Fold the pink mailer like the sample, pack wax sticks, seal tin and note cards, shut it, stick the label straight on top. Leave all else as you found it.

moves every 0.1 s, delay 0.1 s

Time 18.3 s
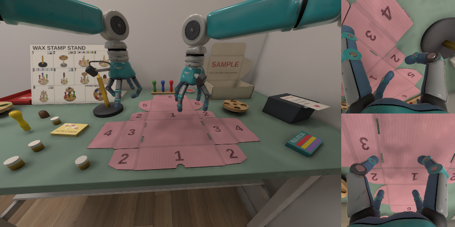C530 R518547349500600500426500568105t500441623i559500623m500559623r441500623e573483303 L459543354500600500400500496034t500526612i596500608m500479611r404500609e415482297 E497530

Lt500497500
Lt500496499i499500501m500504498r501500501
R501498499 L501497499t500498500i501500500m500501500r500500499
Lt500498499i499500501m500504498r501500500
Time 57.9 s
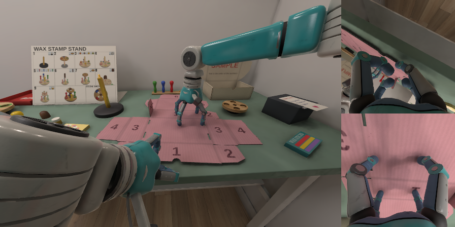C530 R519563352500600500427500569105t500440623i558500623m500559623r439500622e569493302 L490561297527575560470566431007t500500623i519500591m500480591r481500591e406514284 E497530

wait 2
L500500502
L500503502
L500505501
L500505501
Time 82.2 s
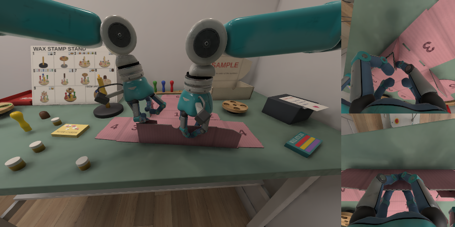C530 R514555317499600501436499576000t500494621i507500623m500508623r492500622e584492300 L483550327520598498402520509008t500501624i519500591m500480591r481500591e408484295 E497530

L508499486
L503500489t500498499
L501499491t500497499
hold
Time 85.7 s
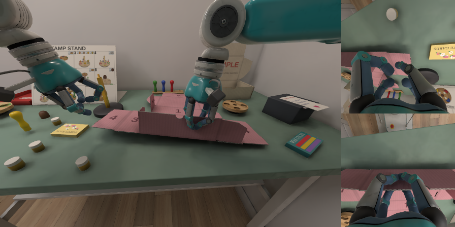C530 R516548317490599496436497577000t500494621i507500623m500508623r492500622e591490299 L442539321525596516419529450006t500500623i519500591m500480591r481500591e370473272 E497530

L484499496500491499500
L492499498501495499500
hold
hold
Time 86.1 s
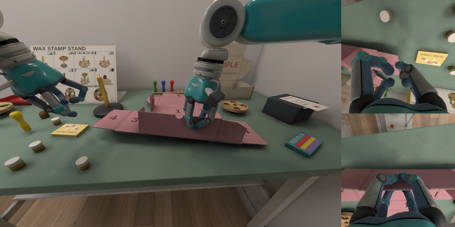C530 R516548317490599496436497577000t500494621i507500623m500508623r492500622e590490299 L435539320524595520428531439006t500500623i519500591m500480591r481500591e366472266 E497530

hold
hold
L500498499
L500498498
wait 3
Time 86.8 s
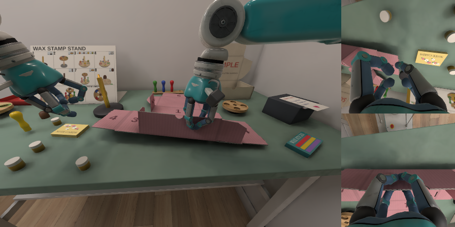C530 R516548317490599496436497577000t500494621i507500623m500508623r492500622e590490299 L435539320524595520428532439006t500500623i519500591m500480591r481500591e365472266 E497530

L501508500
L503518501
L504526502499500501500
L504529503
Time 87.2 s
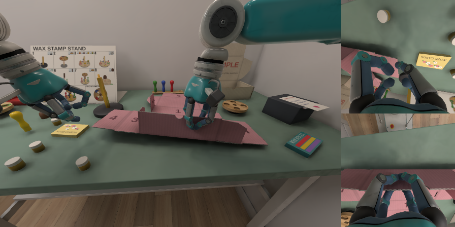C530 R516548317490599496436497577000t500494621i507500623m500508623r492500622e590490299 L435545320524595520427531439006t500500623i519500591m500480591r481500591e366475267 E497530

L505529503500499500500
L505526504
L508518506
L511510509
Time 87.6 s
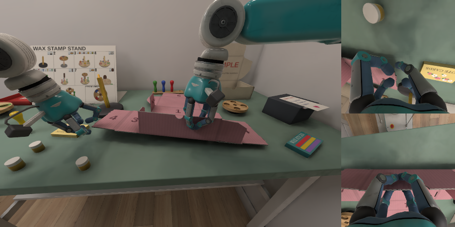C530 R516548317490599496436497577000t500494621i507500623m500508623r492500622e591490299 L438557323524595520428531438006t500500623i519500591m500480591r481500591e369483270 E497530

L512503510
L512499510
L512498509
L510498507
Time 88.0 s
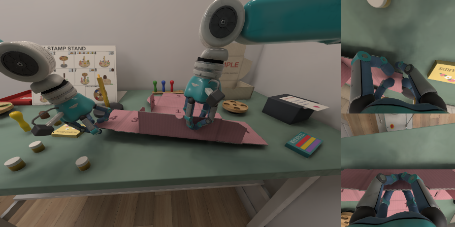C530 R516548317490599496436497577000t500494621i507500623m500508623r492500622e591490299 L443559327523595520428531438006t500500623i519500591m500480591r481500591e374486275 E497530

L505498504
hold
hold
R499501498 L500497499
R499503498500500499500 L500495498
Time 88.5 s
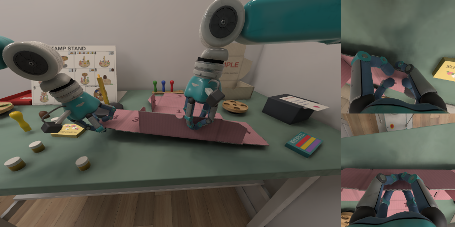C530 R516548317490599496436497577001t500494621i507500623m500508623r493500622e591490299 L445559329523595520428531438007t500500623i519500591m500480591r480500591e376487277 E497530

R498507498501500497500 L500492497
R496509498502499497500 L499491496t500499500r500500501e498491500
R496510497503499496500 L499492497e498491500
R497510498503499496500r537500461 L499494498500501500500e499498499
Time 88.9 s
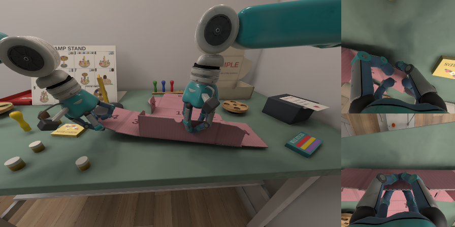C530 R516551317493600497436498577001t500494621i507500623m500508623r493500622e588491299 L445557328524595520428531438007t500500623i519500591m500480591r480500591e376484277 E497530

R498508498502499497500 L499496498e499499499
R498505498501500498500 Le499500499
R500503498500500498500 Lr500500499
hold
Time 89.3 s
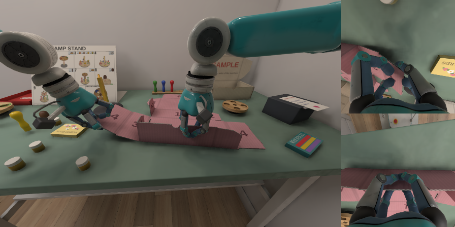C530 R514555316498600501436498576001t500494621i507500623m500508623r493500622e585492300 L444555327524595520427531439007t500500624i519500591m500480591r480500591e375484276 E497530

hold
R501503498
R501504498
R501506498
Lt500498499
R501507498
hold
Rr538500460
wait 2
L501494502499505502500
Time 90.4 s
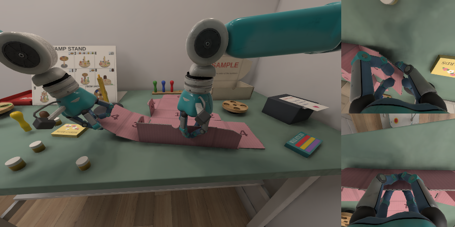C530 R514555317498600501436498576001t500494621i507500623m500508623r493500622e585492300 L444555327524595520427531439006t500500623i519500591m500480591r480500591e375484277 E497530

L501489503498510504500t500499499
L503484503497514505500
L506482503496516505500
L509481502497517505500
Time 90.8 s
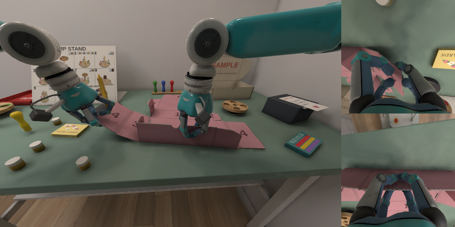C530 R514555317498600501436498576001t500494621i507500623m500508623r493500622e585492300 L445552328521597514419525448006t500500623i519500591m500480591r480500591e377481279 E497530

L511481501497517506500
L514481500498517506500
L516481500498518505500
L518482499499518505500
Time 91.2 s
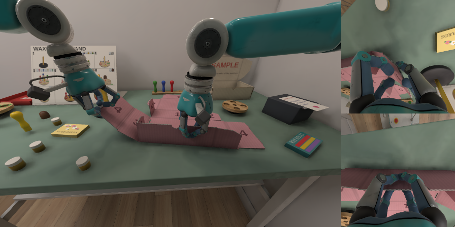C530 R514555316498600501436498576001t500494621i507500623m500508623r493500622e585492300 L449544328515599506406516470007t500500623i519500591m500480591r480500591e384477284 E497530

L520482499499517505500
L522483499499517504500
L524485499500517503500e522490512
L524488499500512502500
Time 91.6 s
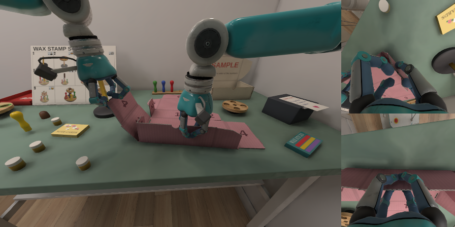C530 R514555316498600501436498576001t500494621i507500623m500508623r493500622e585492300 L458537328509600501400509496007t500500623i519500591m500480591r480500591e392473289 E497530

L523490499500506501500
L522492498500503500500
L521494498
L518495499
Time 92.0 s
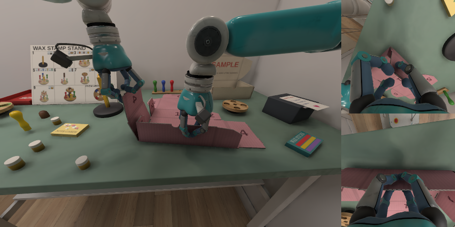C530 R514554316498600501436498576001t500494621i507500623m500508623r493500622e585492300 L467532327507600500401507508007t500500623i519500591m500480591r480500591e401470293 E497530

L511497500
L501498500
L491499501
L480499503
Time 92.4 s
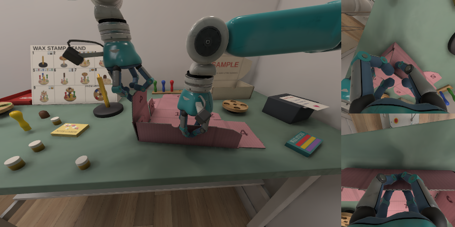C530 R514554316498600501436498576001t500494621i507500623m500508623r493500622e585492300 L473531327507600500401507508007t500500623i519500591m500480591r480500591e404470295 E497530

L471497506500500501500t500499500
L469491512500500503500
L472484517500500504500
L478479517500500504500e498484498
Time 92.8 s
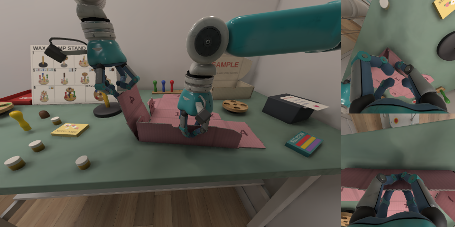C530 R514554317498600501436498576001t500494621i507500623m500508623r493500622e585492300 L462530330505600500400505508006t500500623i519500591m500480591r480500591e398469292 E497530

L484478513500500503500e500486499
L492485507501500502500t500501500e500492499
R501508498
hold
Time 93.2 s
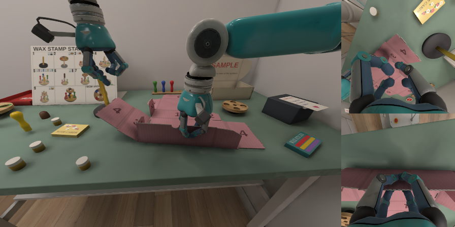C530 R514555317498600501436498576001t500494621i507500623m500508623r493500622e585492300 L455522336501600500400501508006t500499623i519500591m500480591r480500591e397465291 E497530

R501507498 L500499500
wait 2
L500499501
hold
L500500500
hold
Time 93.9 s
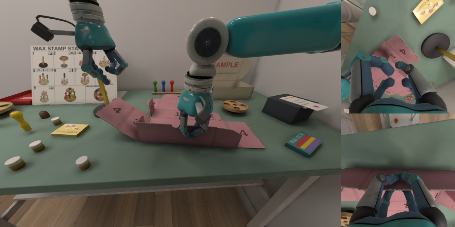C530 R514555317498600501436498576001t500494621i507500623m500508623r493500622e585492300 L454522336500600501400500508007t500500623i519500591m500480591r480500591e397464291 E497530

hold
hold
Lt500504502i501500504m500500504r499500504
Lt500521507i509500518m500492518r492500518
Lt500542508i529500532m500472531r472500532
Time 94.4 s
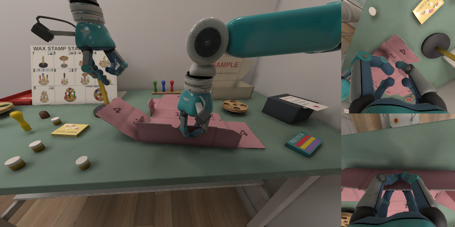C530 R514555317498600501436498576001t500494621i507500623m500508623r493500622e585492300 L454522336500600501400500508009t500503624i519500593m500480594r480500593e397465291 E497530

Lt500556501i543500528m500458527r458500528
Lt500548495i544500514m500456514r456500514
Lt500533492
Li513500498m500486498r486500498
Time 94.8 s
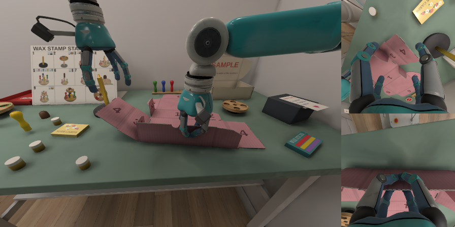C530 R514555317498600501436498576001t500494621i507500623m500508623r493500622e585492300 L454522336500600501400500508113t500561627i565500625m500435625r436500625e397465291 E497530

hold
Li502500499
Rt500514489i477500483m500476483r523500483
Rt500499500i501500500m500499500r499500500
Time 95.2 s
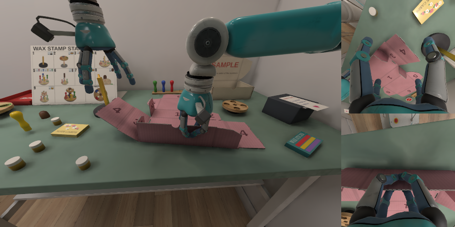C530 R514555317498600501436498576001t500494621i507500623m500508623r493500622e585492300 L454522336500600501400500508126t500572623i572500623m500428623r428500623e397465291 E497530

Rt500498500i502500500m500501500r498500500
Rt500497500i504500500m500503500r497500500
Rt500496500i504500500m500503500r497500500
Rt500492500i510500500m500508499r492500500
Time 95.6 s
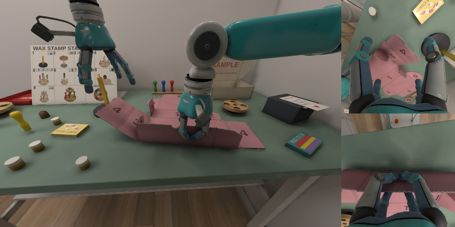C530 R514556316499600500435499576007t500490622i510500623m500511623r490500622e585493300 L454522336500600501400500508126t500573623i573500623m500427623r428500623e397465291 E497530

Rt500481500i518500500m500518499r482500500 L500498499
Rt500482501i517500501m500517500r483500501
Rt500490501i511500501m500512501r488500501
Ri505500500m500505501
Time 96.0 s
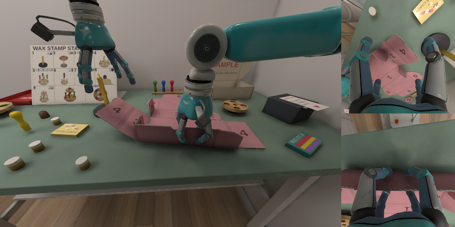C530 R514557316499600500435499576040t500472622i526500623m500526622r475500623e584493299 L454522336500600501400500508126t500573623i573500623m500427623r428500623e397464291 E497530

hold
hold
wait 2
R500492500 L503499499500496500500t500492500i491500500m500509500r509500500
R500484500 L507498500500492500500t500488500i487500500m500513500r512500500
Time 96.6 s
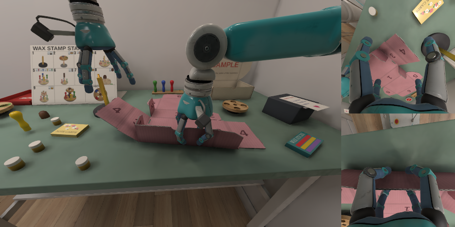C530 R514557316499600500435499576043t500472623i529500623m500528623r472500623e584493299 L454522336500600501400500508126t500573623i573500623m500427623r428500623e397464291 E497530

R500475501 L512497500500488500500t500489500i488500500m500512500r512500500
R503469503501500500500 L515497500499485500500t500492500i490500500m500510500r510500500
R513466509 L516497500499483500500t500494500i496500500m500505500r504500500
R522467515 L517497501500482501500t500495499i496500500m500504500r504500500
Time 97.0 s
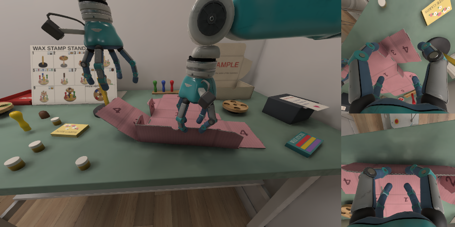C530 R515547317499600501435498576043t500471623i529500623m500528623r472500623e585488300 L459522336500600500400500491105t500559624i559500623m500441623r441500623e401464292 E497530

R528470520499498499500 L517497501500482501500t500502500i493500500m500507500r507500500
R528475522499495499500 L517497500500483500500t500489501i473500498m500527498r527500498
R524485521500490499500 L516497500500483500500t500498500i499500500m500501500r501500500
R519494518500486499500 L516497501500483500500t500499499i506500500m500493500r494500500
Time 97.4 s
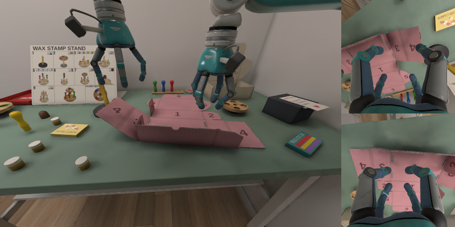C530 R527534326499600500431499573043t500472623i529500623m500528623r472500623e593480299 L467521337500600500408500462081t500552624i543500623m500458623r457500623e407464295 E497530

R517499516500483500500 L517497501500483500500i513500500m500487500e515495503
R515501516500482500500 L516498500500483500500
R515501517500482500500 L513497500500486500500
R515501517501482500500 L508498500500491500500
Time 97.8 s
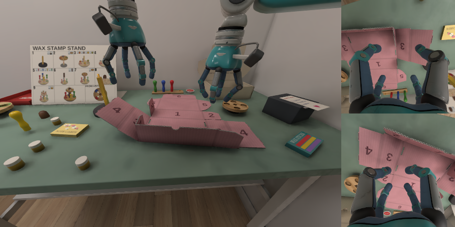C530 R534534334500600499415500553043t500472623i529500623m500528623r472500623e597479298 L474520337500600499420500440094t500554623i554500623m500447623r447500623e414463296 E497530

R515501516501481500500 L504498499500496500500
R515501516500481500500
R515501516500482500500e501496500
R514501516501482500500
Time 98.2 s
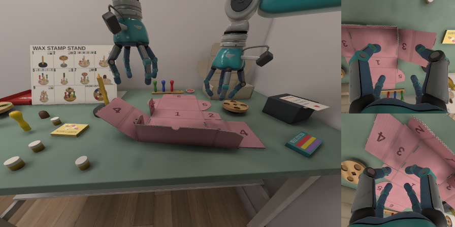C530 R541535341499600499404500527043t500472623i529500623m500528623r472500623e598479297 L476520337500600499424500435095t500554623i554500623m500446623r446500623e416463297 E497530

R512499513501485500500
R509500508500490499500
R505499504500495499500
hold
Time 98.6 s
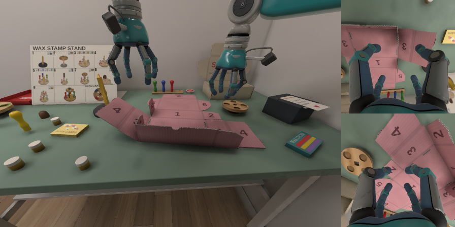C530 R546535346500600499400500509043t500472623i529500623m500528623r472500623e599478297 L476520337500600499424500435095t500554623i554500623m500446623r446500623e416463296 E497530

hold
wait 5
Rt500498501i503500501m500502501r496500501
R500499499t500487503i516500503m500513503r484500502
Rt500474504i538500501m500529503r462500501
